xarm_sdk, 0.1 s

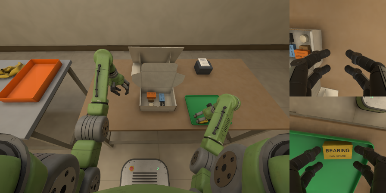R 412 -394 34, 12 2 -99, -18 98 0, 67, tips 19 -41 146, 18 42 147, -18 41 147, -18 -42 146. L 537 142 170, 0 -17 -98, 0 98 -17, 30, tips 19 23 147, 18 -23 147, -18 -23 146, -18 23 146. Base. Head 0 55. Camera 105 -1 734, 57 0 -82, 0 -100 0
right.set_servo_cartesian([412.4, -393.8, 33.7, 179.9, 7.1, -169.5])
right.set_gripper_position(453)
right.move_thumb(18.6, -41.4, 146.4)
right.move_index(18.4, 41.7, 146.8)
right.move_middle(-18.4, 41.5, 146.5)
right.move_ring(-18.4, -41.5, 146.4)
left.set_servo_cartesian([537.4, 142.0, 170.0, -170.0, 0.2, -179.9])
left.set_gripper_position(202)
left.move_thumb(18.5, 23.0, 146.7)
left.move_index(18.4, -23.0, 146.6)
left.move_middle(-18.4, -23.0, 146.5)
left.move_ring(-18.4, 23.1, 146.3)
base.move(0.0, 0.0, 0.0)
head.move(0.0, 55.1)

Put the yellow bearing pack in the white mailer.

right.set_servo_cartesian([412.3, -394.2, 22.0, 180.1, 7.2, -169.6])
right.set_gripper_position(452)
right.move_thumb(18.6, -41.0, 146.5)
right.move_index(18.4, 42.1, 146.9)
right.move_middle(-18.4, 41.8, 146.6)
right.move_ring(-18.4, -41.8, 146.5)
left.set_servo_cartesian([537.1, 142.4, 170.0, -170.0, 0.2, -179.9])
left.set_gripper_position(204)
left.move_index(18.4, -23.5, 146.4)
left.move_middle(-18.4, -23.8, 146.2)
left.move_ring(-18.4, 23.5, 146.2)
head.move(0.1, 55.1)
